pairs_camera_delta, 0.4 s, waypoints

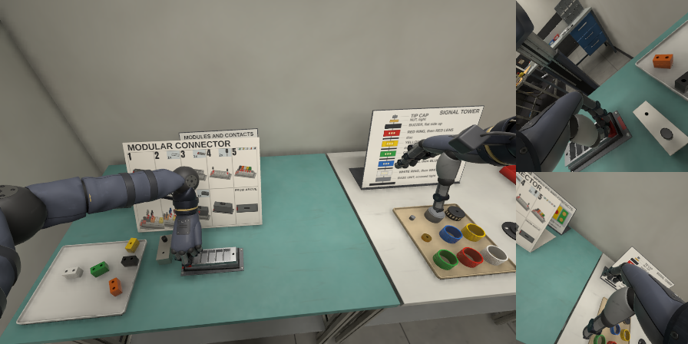R 326 21 443, 0 73 68, -10 -68 73, 96, tips 15 -12 123, 21 106 124, 4 106 125, -13 107 122, -28 104 102. L -201 235 624, 1 73 68, -4 -68 73, 5, tips 14 -36 124, 24 -55 125, 6 -58 125, -11 -43 56, -22 -42 51. Base. Head -6 43. Camera 654, 0 -73 -68

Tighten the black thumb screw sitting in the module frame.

R: position x=+0 y=+0 z=+0 | L: position x=+1 y=+0 z=+0 rotation rx=-0.1 ry=+11.6 rz=+11.5 grip=-5 thumb thumb_x=-2 thumb_y=-4 thumb_z=-1 index index_x=-1 index_y=+3 index_z=-1 middle middle_x=+0 middle_y=+4 middle_z=-1 ring ring_x=+0 ring_y=+0 ring_z=+0 little little_x=+1 little_y=+1 little_z=+0 | base forward=+0 left=+0 turn_left=+0.0
